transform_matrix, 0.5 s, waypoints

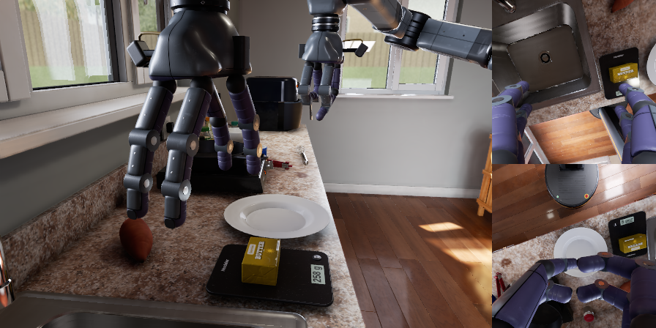R 531 18 283, 0 0 -100, -1 100 0, 0, tips 0 -2 176, 22 14 131, -22 13 130, -22 -13 130. L 547 499 263, 0 0 -100, 0 -100 0, 151, tips 22 88 176, 22 -88 176, -22 -88 176, -22 88 176. Camera 343 821 390, 41 -87 -28, -90 -43 0
right matrix: -1.000 -0.012 0.000 0.531 -0.012 1.000 0.000 0.018 0.000 0.000 -1.000 0.283; gripper: 0.000; thumb: 0.000 -0.002 0.176; index: 0.022 0.014 0.131; middle: -0.022 0.013 0.130; ring: -0.022 -0.013 0.130
left matrix: 1.000 0.000 0.000 0.547 0.000 -1.000 0.000 0.499 0.000 0.000 -1.000 0.263; gripper: 0.151; thumb: 0.022 0.088 0.176; index: 0.022 -0.088 0.176; middle: -0.022 -0.088 0.176; ring: -0.022 0.088 0.176

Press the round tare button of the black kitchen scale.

right matrix: -0.993 -0.119 0.003 0.509 -0.119 0.993 -0.002 0.092 -0.003 -0.003 -1.000 0.207; thumb: 0.000 0.000 0.176
left matrix: 1.000 0.000 0.001 0.547 0.000 -1.000 0.000 0.500 0.001 0.000 -1.000 0.263
